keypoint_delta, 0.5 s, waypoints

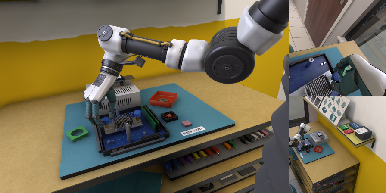R -142 287 472, 0 100 1, -63 1 -78, 28, tips 15 25 124, 23 69 125, 7 69 126, -10 40 66, -22 39 59. Base. Camera 356, -3 42 91, 100 7 0

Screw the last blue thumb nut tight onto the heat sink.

R499500499465499514534499484t499499500m499500500r500500499l500501500 B500500500
